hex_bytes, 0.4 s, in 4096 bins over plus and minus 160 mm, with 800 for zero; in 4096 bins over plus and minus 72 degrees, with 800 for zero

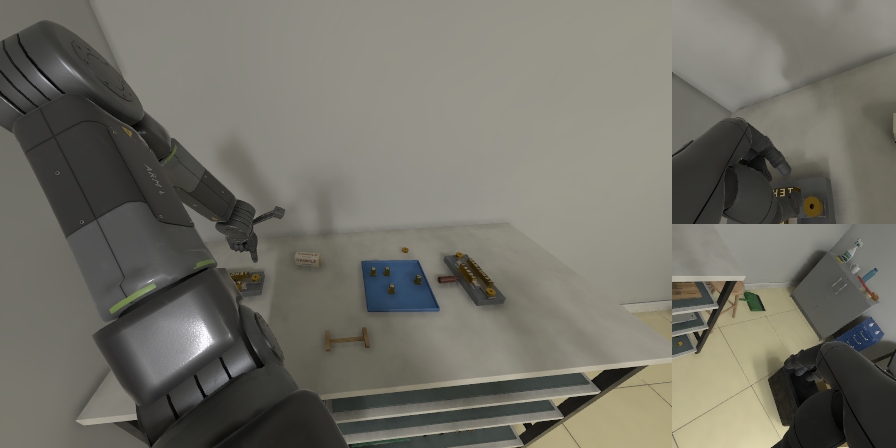R 481 264 -230, 1 100 0, 82 -1 57, 96, tips 15 -12 123, 21 106 124, 4 106 125, -13 107 122, -28 104 102. L -266 455 531, 2 100 2, 50 0 -87, 9, tips 15 -30 124, 16 -64 125, 6 -44 74, -10 -40 66, -22 -39 59. Base. Head 56 32. Camera 576, -1 54 84, 100 2 0

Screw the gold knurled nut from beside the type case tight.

8047FF7FE8008008000008008008008008008008008008008008008008008008009DC6D98CB8268558C0E5D800800800800800800800800800800800800800800800800800800800800
